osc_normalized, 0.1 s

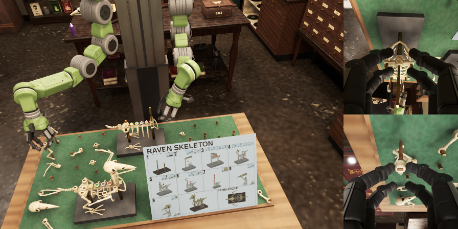R 514 -493 130, 27 -2 -96, 0 100 -2, 15, tips 18 -16 146, 18 16 147, -18 15 147, -18 -15 147. L 477 52 192, 0 -46 -89, 100 1 -1, 24, tips 18 20 147, 18 -20 146, -18 -19 146, -18 19 146. Base. Camera 1310 14 979, -73 7 -69, 13 99 -4

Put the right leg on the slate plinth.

[0.000, 0.000, 0.000, 0.000, 0.000, 0.000, 0.81, 0.006, -0.022, 0.001, 0.000, 0.020, 0.001, 0.000, -0.007, 0.000, 0.000, 0.007, 0.000, 0.000, 0.000, 0.000, 0.000, 0.000, 0.000, 0.62, 0.000, 0.000, 0.000, 0.000, 0.000, 0.000, 0.000, 0.000, 0.000, 0.000, 0.000, 0.000, 0.000, 0.000, 0.000]
